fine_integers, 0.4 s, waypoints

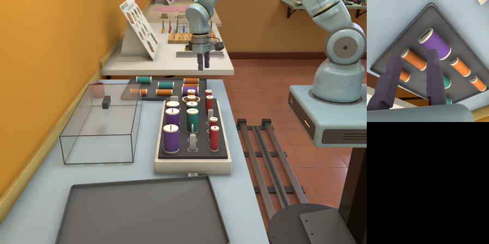R 494 -176 127, -5 6 -100, 56 83 3, 34. Base. Camera 546 1113 514, 1 -90 -43, -100 -1 0
49430,-17570,12733,-8947,-29426,-728,3354,0,0,0

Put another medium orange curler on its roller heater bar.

49016,-24051,10770,-4386,-34041,503,3354,5,8,-1
